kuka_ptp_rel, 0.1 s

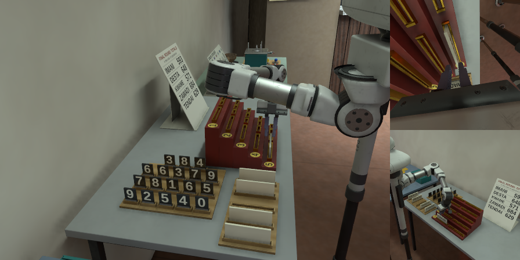R joints 17 101 99 117 76 95 -26, 376 -350 108, 10 32 -94, -96 28 -1, 17. Torso joints 632. Base. Camera 627 780 664, 3 -90 -43, -100 -1 -4

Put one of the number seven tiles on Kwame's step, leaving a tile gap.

PTP_REL {A1 -3.14, A2 0.38, A3 -1.00, A4 2.32, A5 0.95, A6 -0.12, A7 4.68}
GRIP(26.3)
